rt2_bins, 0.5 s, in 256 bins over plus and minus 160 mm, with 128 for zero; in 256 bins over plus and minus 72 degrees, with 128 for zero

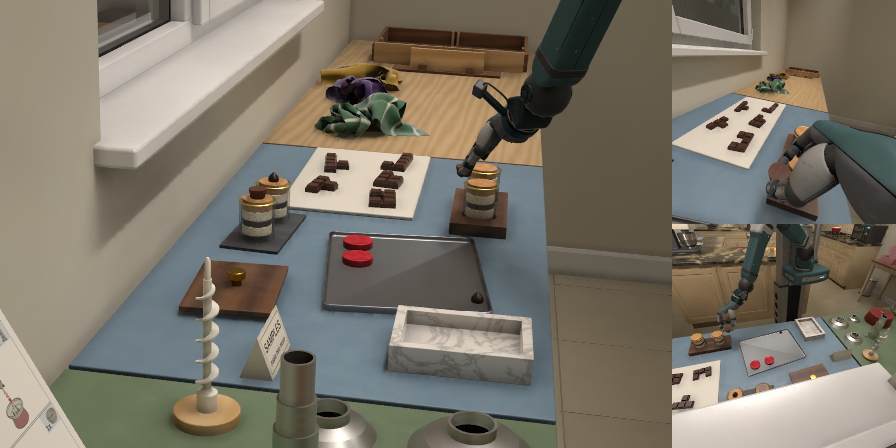R 313 -599 910, 53 -16 -83, -29 -96 0, 11, tips 15 29 124, 16 66 125, 7 44 66. Camera 643 1232 1439, -6 -94 -33, -100 5 4

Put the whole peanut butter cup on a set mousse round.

0 99 87 110 128 128 121 255 128 128 128 128 128 128 128 128 128
